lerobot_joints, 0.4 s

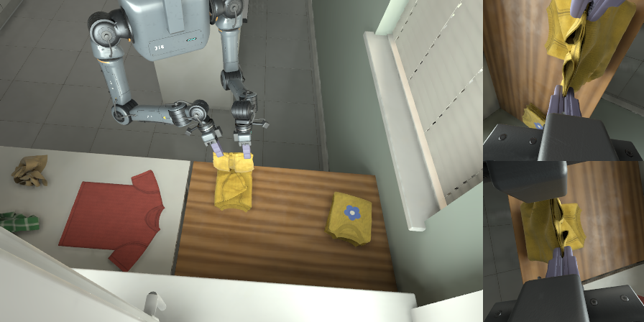R joints 13 9 -42 112 -17 -84 -5, 467 22 983, 53 19 -83, 80 -43 41, 4. L joints 10 -2 -9 109 -35 -94 -73, 523 124 986, 43 -4 -90, -80 44 -40, 5. Torso joints 518. Base. Camera 1151 -260 2093, -47 27 -84, 43 90 5
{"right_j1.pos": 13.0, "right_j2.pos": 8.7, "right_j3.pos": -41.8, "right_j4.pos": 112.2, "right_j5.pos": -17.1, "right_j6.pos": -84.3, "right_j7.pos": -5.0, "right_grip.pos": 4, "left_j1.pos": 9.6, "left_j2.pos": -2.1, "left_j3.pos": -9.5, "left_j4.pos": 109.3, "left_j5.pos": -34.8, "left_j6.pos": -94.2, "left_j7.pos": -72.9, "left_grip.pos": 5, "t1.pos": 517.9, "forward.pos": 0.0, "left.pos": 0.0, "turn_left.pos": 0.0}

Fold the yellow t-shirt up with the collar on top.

{"right_j1.pos": 12.0, "right_j2.pos": 6.7, "right_j3.pos": -37.5, "right_j4.pos": 109.7, "right_j5.pos": -18.7, "right_j6.pos": -82.7, "right_j7.pos": -7.8, "right_grip.pos": 1, "left_j1.pos": 12.4, "left_j2.pos": -1.2, "left_j3.pos": -11.1, "left_j4.pos": 105.0, "left_j5.pos": -34.1, "left_j6.pos": -93.1, "left_j7.pos": -71.5, "left_grip.pos": 4, "t1.pos": 517.9, "forward.pos": 0.0, "left.pos": 0.0, "turn_left.pos": 0.0}
